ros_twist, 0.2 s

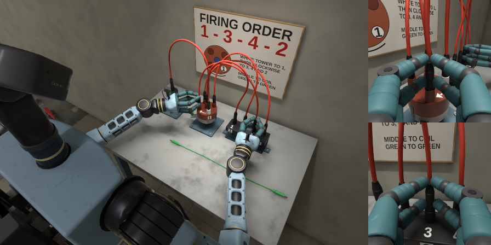R 633 -236 126, 99 13 4, 13 -99 -1, 1, tips 18 -8 131, 19 9 131, -19 12 130, -19 -11 131. L 605 12 160, 64 -76 6, -76 -65 -2, 1, tips 18 8 131, 19 -9 132, -19 -11 131, -19 12 130. Base. Camera -7 -402 799, 54 44 -72, 57 -82 -7

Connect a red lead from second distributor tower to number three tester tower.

right_twist: {linear: {x: -0.002, y: -0.001, z: -0.007}, angular: {x: 0.00, y: 0.00, z: 0.00}}
right_gripper: {position: 0.000}
right_thumb: {thumb_x: 0.000, thumb_y: 0.000, thumb_z: 0.000}
right_index: {index_x: 0.000, index_y: 0.000, index_z: 0.000}
right_middle: {middle_x: 0.000, middle_y: 0.000, middle_z: 0.000}
right_ring: {ring_x: 0.000, ring_y: 0.000, ring_z: 0.000}
left_twist: {linear: {x: -0.004, y: -0.003, z: -0.007}, angular: {x: 0.00, y: 0.00, z: 0.00}}
left_gripper: {position: 0.000}
left_thumb: {thumb_x: 0.000, thumb_y: 0.000, thumb_z: 0.000}
left_index: {index_x: 0.000, index_y: 0.000, index_z: 0.000}
left_middle: {middle_x: 0.000, middle_y: 0.000, middle_z: 0.000}
left_ring: {ring_x: 0.000, ring_y: 0.000, ring_z: 0.000}
cmd_vel: {linear: {x: 0.000, y: 0.000}, angular: {z: 0.00}}
